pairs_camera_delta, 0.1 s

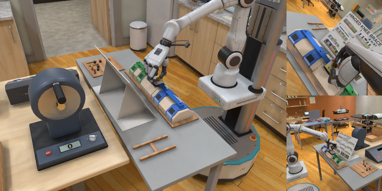R 79 -83 1365, -2 81 59, -66 43 -61, 17, tips 24 40 154, 24 94 157, 9 62 105, -14 57 94, -30 56 85. Base. Camera 825, 2 -81 -59

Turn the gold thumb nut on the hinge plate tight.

position x=+0 y=+1 z=+0 rotation rx=-0.2 ry=-7.5 rz=-5.8 grip=-1 thumb thumb_x=+0 thumb_y=-1 thumb_z=+0 index index_x=-1 index_y=+0 index_z=+0 middle middle_x=+0 middle_y=+0 middle_z=+0 ring ring_x=+0 ring_y=+0 ring_z=+0 little little_x=+0 little_y=+0 little_z=+0 | base forward=+0 left=+0 turn_left=+0.0
